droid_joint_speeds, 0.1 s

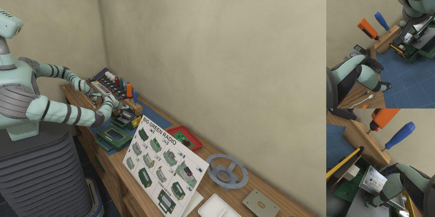R joints 58 8 -64 65 33 -74 88, 553 58 45, 11 -1 -99, 98 14 11, 72, tips 13 -5 104, 18 78 106, 4 81 106. L joints 47 56 -65 131 66 -120 140, 392 189 122, 0 0 -100, -94 -34 0, 38, tips 12 -14 105, 18 -65 106, 3 -64 105. Torso joints 327. Base. Camera 198 -950 738, 48 71 -51, 84 -54 4

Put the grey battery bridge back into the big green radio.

[0.01, 0.00, 0.01, 0.01, 0.02, -0.02, -0.01, 0.08, 0.000, 0.000, 0.000, 0.000, 0.009, 0.002, 0.000, 0.012, 0.002, 0.00, 0.00, 0.00, 0.00, 0.00, 0.01, -0.01, 0.52, 0.000, 0.000, 0.000, 0.000, 0.000, 0.000, 0.000, 0.000, 0.000, 0.000, 0.000, 0.000, 0.00]
